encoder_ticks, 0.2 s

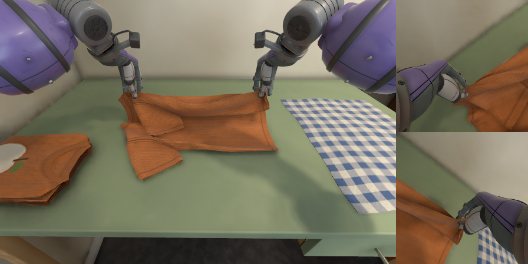R joints 128 39 -75 83 63 -79 43, 684 -181 900, 0 0 -100, 100 -1 0, 0, tips 17 44 122, 25 57 125, 4 58 125, -12 53 122. L joints 126 38 -72 82 62 -79 42, 688 181 900, 0 0 -100, -100 1 0, 1, tips 18 -40 124, 26 -56 126, 4 -55 125, -12 -51 122. Torso joints 241. Base. Head 0 39. Camera 220 0 1133, 78 0 -63, 0 -100 0
3503,2491,1200,2994,2763,1155,2542,0,17,44,122,25,57,125,4,58,125,-12,53,122,3486,2484,1227,2983,2753,1152,2520,1,18,-40,124,26,-56,126,4,-55,125,-12,-51,122,241,0,0,2048,2047,2491

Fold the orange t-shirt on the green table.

3485,2466,1194,2936,2751,1190,2518,0,19,70,109,20,40,117,4,50,121,-12,53,122,3477,2459,1208,2922,2749,1193,2499,0,20,-71,108,19,-37,117,4,-47,121,-12,-49,121,242,0,0,2048,2046,2491
